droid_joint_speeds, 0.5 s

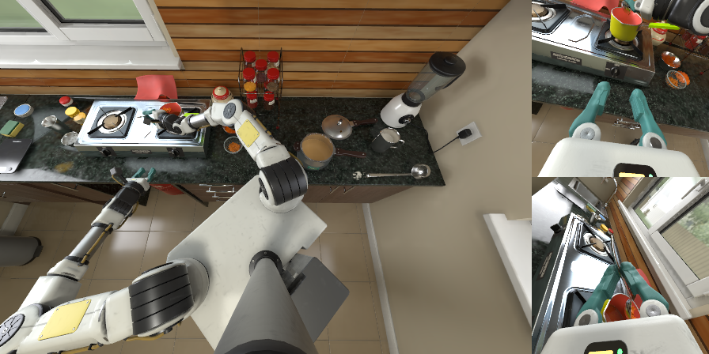R joints 22 94 56 59 -53 -28 102, 740 -41 275, 91 41 -8, 28 -44 85, 1. L joints 67 92 62 111 24 -3 -125, 533 111 234, 63 -63 -45, -70 -71 0, 29. Torso joints 887. Camera -15 -38 913, 26 -25 -93, -70 -71 0

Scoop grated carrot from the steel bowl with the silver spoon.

[0.09, 0.12, 0.20, -0.24, -0.67, 0.14, 1.40, 1.00, 0.00, 0.00, 0.00, 0.00, 0.00, 0.00, 0.00, 0.60, 0.000]
